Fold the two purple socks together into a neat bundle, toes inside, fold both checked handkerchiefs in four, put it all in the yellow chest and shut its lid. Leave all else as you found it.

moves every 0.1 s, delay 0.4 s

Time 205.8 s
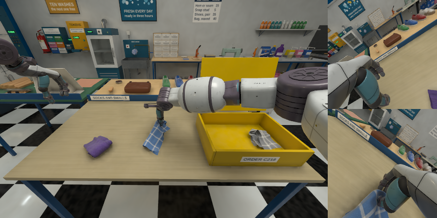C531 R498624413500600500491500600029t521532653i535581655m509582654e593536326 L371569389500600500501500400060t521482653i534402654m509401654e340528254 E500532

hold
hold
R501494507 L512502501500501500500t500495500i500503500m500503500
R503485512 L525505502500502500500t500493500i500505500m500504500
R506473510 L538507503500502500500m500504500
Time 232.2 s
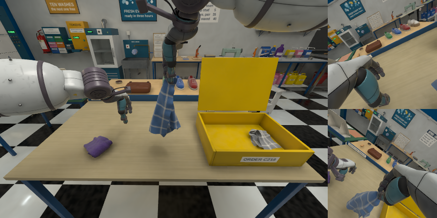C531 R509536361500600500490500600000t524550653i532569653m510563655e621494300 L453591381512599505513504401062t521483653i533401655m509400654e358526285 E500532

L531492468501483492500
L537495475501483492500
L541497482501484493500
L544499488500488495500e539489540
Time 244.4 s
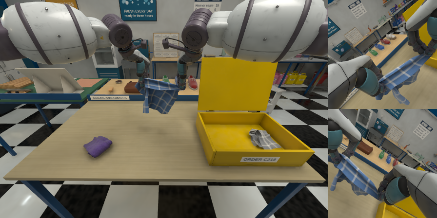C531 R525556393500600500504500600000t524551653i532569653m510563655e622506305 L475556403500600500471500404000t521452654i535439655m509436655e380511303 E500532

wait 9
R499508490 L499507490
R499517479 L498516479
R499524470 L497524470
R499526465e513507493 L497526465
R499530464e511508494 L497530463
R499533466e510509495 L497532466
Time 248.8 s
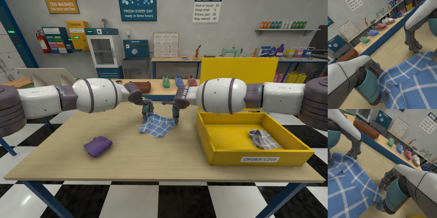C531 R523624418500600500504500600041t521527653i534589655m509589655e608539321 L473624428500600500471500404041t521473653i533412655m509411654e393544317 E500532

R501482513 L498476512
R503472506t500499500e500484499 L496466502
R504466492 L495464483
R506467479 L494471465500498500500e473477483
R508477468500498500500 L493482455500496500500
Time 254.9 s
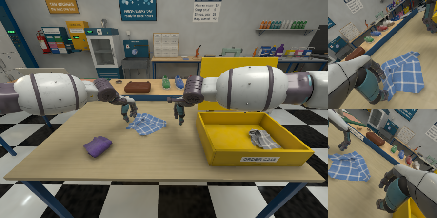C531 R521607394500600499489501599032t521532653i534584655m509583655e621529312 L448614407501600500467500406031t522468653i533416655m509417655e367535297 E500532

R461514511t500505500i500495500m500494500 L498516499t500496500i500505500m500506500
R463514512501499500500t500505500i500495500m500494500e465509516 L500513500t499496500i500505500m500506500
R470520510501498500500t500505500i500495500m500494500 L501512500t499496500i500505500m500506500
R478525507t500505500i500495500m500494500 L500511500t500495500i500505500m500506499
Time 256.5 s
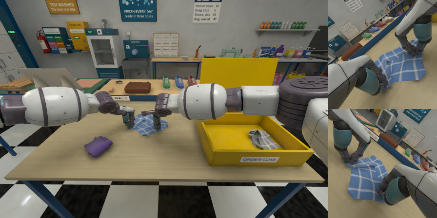C531 R496628403500600500481501598000t521553652i534561654m508561654e600542325 L446627407501600500467500406000t522450654i534438654m510438655e367542298 E500532

R513493499 L499496500
R505482499t503519492m501491495e505487497 L499488500t502478491i496509496
R495469495500503500500t502508496i499500499m502500498e500481499 L499478500t502489495i499498500m500501497
R488465489500505500500t500487501i501514501m502515501e494478501 L499473499t500512500i502485501m501486500
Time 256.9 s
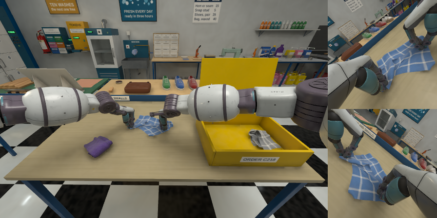C531 R504628402500600500481500598000t521554652i533562654m507560654e606541322 L446627407501600500467500406000t522447653i534439654m508439655e367542298 E500532

R482469483500507500500t499474501i502523501m501526501e490482503 L498472498t501521501i501476501m501474501
R477477479500508500500t499474502i501522501m501522502e484487506 L498474498t500527501i501477500m500479501
R479489480499509499500t500483501i499515500m499516500e483492507 L496483496i498485499m500484500
R483490486499508499500 L496484498i499492499
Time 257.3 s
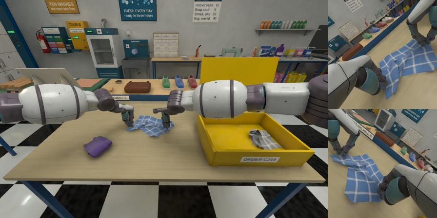C531 R506619400500600500484500599000t522554651i533565654m509562654e608534320 L446621406501600500467500406000t521447652i534437655m508437654e366538296 E500532

R491496491499505499500t500497500 L497493498m500495500
R497498497500502500500 L499495500e500494499
hold
hold
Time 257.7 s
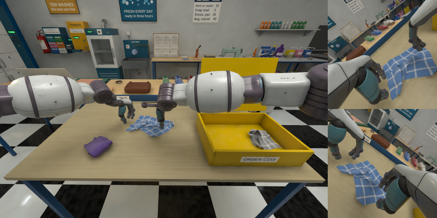C531 R498611393500600500494500600039t521528653i534588655m510587655e604530322 L445612406501600501467501406038t522471653i535413655m509414655e364535294 E500532

hold
hold
R498499500 L499499500
L499499500
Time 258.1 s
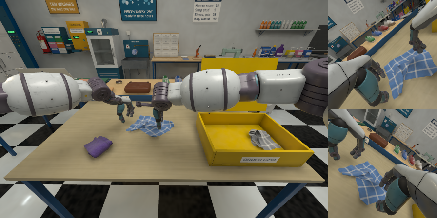C531 R496610391500600500499500600045t521526653i533591655m509591655e602530323 L444610405501600500467501406045t522474653i534409654m509409655e364534294 E500532

R499499500
hold
R500500500
hold
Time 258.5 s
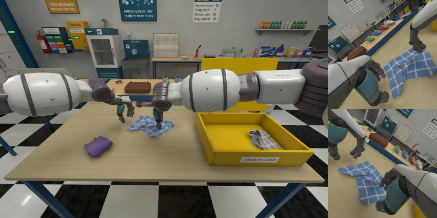C531 R496611391500600499498501600045t521526653i533591655m509591655e601530323 L444611405501600500467500406045t522474653i534409654m509409655e364534294 E500532

R498504501500501500500t500501500i500499500m500499500 L502504501t500499500m500501500
R494510504500502500500 L506510503500501501500t500495500i499502500m500502500
R490517507500503500500 L509517504t500499500i500501500
R488521509500503500500 L510521506500502500500t500498500i500501500
R489524508501503500500 L509524505500502500500t500502500
R491524506501504500500 L507523504
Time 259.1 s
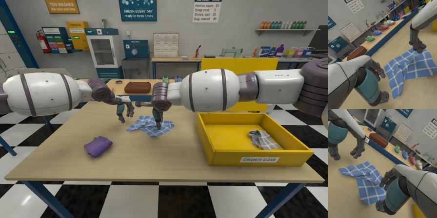C531 R495611391500600499499501600044t521526653i533590655m509590655e601530323 L444611405501600500467500406045t522474653i534409654m509409655e364535294 E500532

R494523503e488511505 L504522501500501501500
R498520502 L502518500e504505504
R500515501 L501514500
R500511500 L501509501
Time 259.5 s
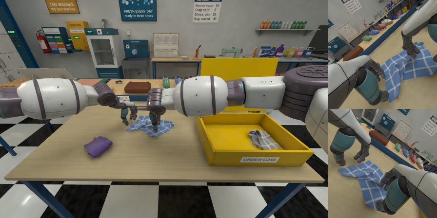C531 R491619394500600499503501600043t521527653i533590655m509590655e595535326 L448619407500600500465500406041t522472653i534410654m509411654e367538297 E500532

R500508499 L500508499
R500504499
L499504500
Rt500501500i500498500m500498500 Lt500499500i500501500m500502500
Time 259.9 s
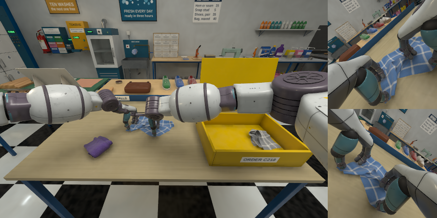C531 R490627395500600500506500600043t521527653i533590655m509590655e591539327 L449627408499600500464499407042t522473653i534410654m509411654e369541299 E500532

Rt500504500i500495500m500495500 Lt500496500i500504500m500505500
hold
Ri500495500m500495500 Li500504500m500505500
Rt500504500i500495500m500495500 Lt500497500i500504500m500505500
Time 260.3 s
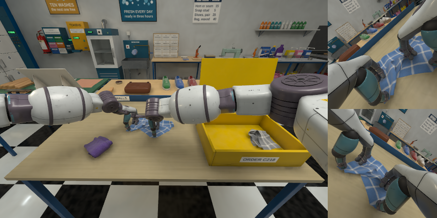C531 R490628395500600500506500600042t521527653i533590655m509590655e591541328 L449628408499600500464500407042t522473653i534410654m509411654e369542300 E500532

Ri500495500m500495500 Lt500497500i500504500m500505500
Rt501504500i500495500m500495500 Lt500497500i500504500m500505500
Rt501505500i500495500m500495500 Lt500496500i500504500m500505500
Ri500494500m500495500 Lt500496500i500504500m500505500
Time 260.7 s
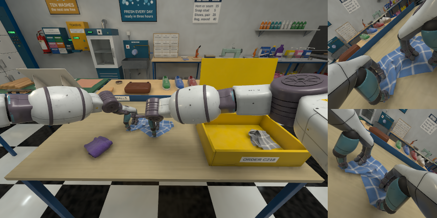C531 R489628395500600500506500600034t521530653i533584655m509583655e591541328 L449628408499600500464500407034t522470653i534414654m509417655e369542300 E500532

Rt500505500i500494500m500495500 Lt500496500i500504500m500505500
Rt500506500i500494500m500495500 Lt500496500i500504500m500505500
Rt500506500i500494500m500495500 Lt500496500i500504500m500505500
Rt500507500i500494500m500495500 Lt500495500i500505500m500505500
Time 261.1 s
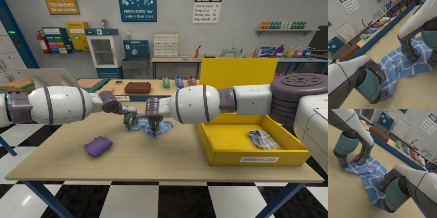C531 R489628395500600500506500600023t521533653i534577655m509576655e591541328 L449628408499600500464500407024t522467653i534420654m509424655e369542300 E500532

Rt500507500i500494500m500495500 Lt500495500i500505500m500505500
Rt501508500i500494500m500495500 Lt500495500i500505500m500505500
Rt501509499i500493499m500495499 Lt500495500i500505500m500506500
Rt501510499i500494499m500494500 Lt500495500i500505500m500506500
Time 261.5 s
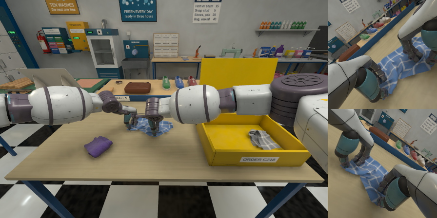C531 R489628395500600499506501600014t521536654i534570655m509571655e591540328 L449628408499600500464500407016t522463653i534424654m509430655e369542300 E500532

Rt500509499 Lt500495500i500505500
Rt500504499i500499500m500499500 Lt500494500i500505500
Rt501514496i498494498m500495497 Lt500493500i500505500m500501499
Rt502523492i497490496m499491495 Lt500498499i500506499
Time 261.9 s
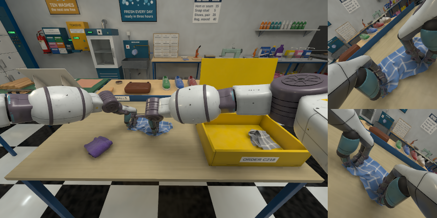C531 R489628395500600499505501600000t521543654i534563655m509564654e591540328 L449628408499600500464500407004t521458653i534430655m509437655e369542300 E500532

Rt503529489i496487494m499488493 Lt501491498i499504499m500504498
Ri496488495 Lt502482494i498507497m499508496
R501505502 Lt503474491i497510496m498512494
Rm496489494 Lt503472490i497511495m498512493
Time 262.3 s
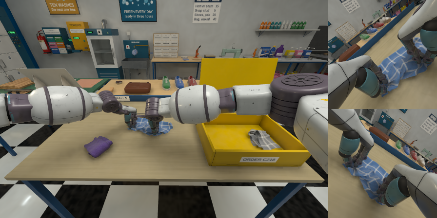C531 R489628395500600499506501600000t521544654i534562655m509562655e591540328 L449627408499600500464499407000t521455654i534435655m509438655e369542300 E500532

Lt503473490
hold
hold
hold
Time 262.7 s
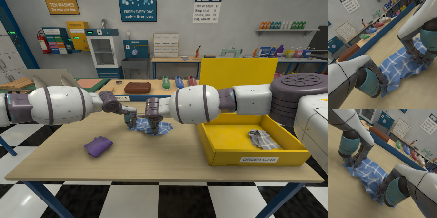C531 R489628395500600499505501600000t521545654i534561654m511562654e591540328 L449628408499600500464499407000t521454654i534438654m508439655e369542300 E500532

hold
hold
hold
hold
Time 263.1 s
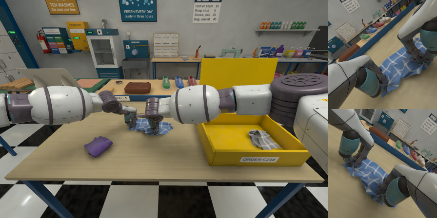C531 R489628395500600499506501600000t520546654i534560654m508562654e591541328 L449628408499600500464499407000t521454654i535438654m509439655e369542300 E500532

R501495501 L500496501
R501485501 L500486501
R501469501501498500500 L501472500500499500500
R503458499501496500500e510477495 L502461498500498500500
R510452499500495499500e515471492 L507454497500498500500e499479497
R517453501499495499500e520474490 L512454495500498500500e502477500
R523455504499495500500e524477487 L517454496500497500500e505476501
R527457506500496500500e527479485 L520457495e506480502
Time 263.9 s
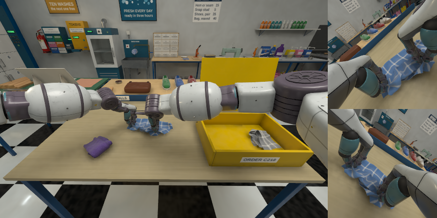C531 R490622395500600500505500600000t519546654i534560654m508562654e593538326 L449622407499600499464499407000t521453654i535438654m509439655e368539298 E500532

R528457506500496500500e526480484 L522457495500498500500e507480503
R528457505499495500500e525482484 L521456495500498500500e509477503
R528456505499495500500e524484484 L520456494500497500500
R528457505500495500500e523483483 L521457494499497500500
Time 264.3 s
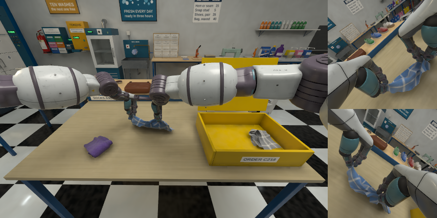C531 R496602395500600500497500600000t519546654i534560654m508562654e601526323 L453603406499600500468500405000t521453654i535438654m509439655e369530298 E500532

R528458505500495500500 L521457494
R528458505500495500500 L521457495499498500500
R527459505499496500500 L520458495500498500500
R525461505499496500500e515488486 L519462495500497501500
